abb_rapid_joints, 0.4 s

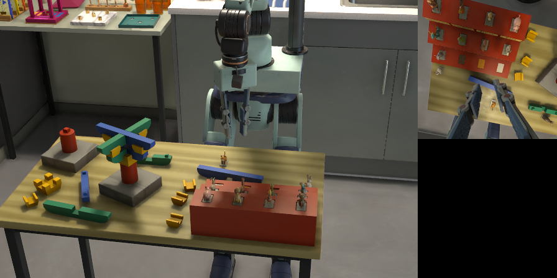R joints -16 25 -17 101 9 55 -33, 514 19 201, 1 0 -100, 47 -89 0, 29. Torso joints 344. Base. Camera 1847 224 927, -85 -18 -49, -19 98 -3
MoveAbsJ [-15.6,24.6,-17.0,101.2,8.9,55.0,-32.8], vmax, fine, tool0;
g_MoveTo 29.2;
Set_torso [344.3];
Set_base [0.0,0.0,0.0];

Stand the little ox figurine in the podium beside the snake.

MoveAbsJ [-3.3,18.7,-16.5,105.1,5.8,57.0,-60.1], vmax, fine, tool0;
Set_base [-0.1,0.2,0.0];
